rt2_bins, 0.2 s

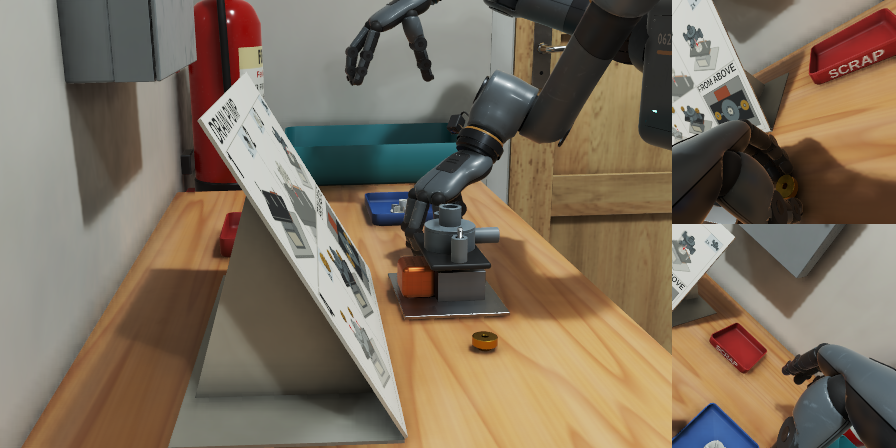R 531 -191 233, 0 0 -100, 100 0 0, 96, tips 17 -13 122, 29 106 123, 6 107 125, -18 107 121. L 532 53 17, 1 -1 -100, -91 -42 0, 29, tips 17 -25 123, 26 -70 124, 6 -71 124, -13 -42 57. Camera 858 1059 341, -18 -95 -27, -98 19 -2

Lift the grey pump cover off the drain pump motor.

0 128 128 128 128 128 128 0 128 128 128 128 128 128 128 128 128 128 128 128 128 128 134 128 128 128 159 128 129 128 128 128 128 128 128 128 128 130 132
